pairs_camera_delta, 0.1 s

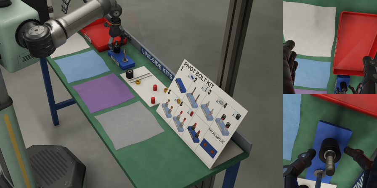R -146 -279 2133, -1 77 64, 61 -51 61, 55, tips 0 -37 145, 23 98 133, 0 35 146, -23 103 129. L -399 -529 2196, 0 77 64, 85 -33 40, 126, tips 0 76 145, 23 -74 147, 0 -74 147, -23 -74 147. Base. Camera 1224, 0 -77 -64

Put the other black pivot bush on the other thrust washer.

R: position x=+0 y=-9 z=-7 grip=+1 thumb thumb_x=+0 thumb_y=+0 thumb_z=+0 index index_x=+0 index_y=+3 index_z=-3 middle middle_x=+0 middle_y=+0 middle_z=+0 ring ring_x=+0 ring_y=+0 ring_z=+0 | L: position x=+0 y=+0 z=+0 rotation rx=+0.1 ry=+0.0 rz=+0.0
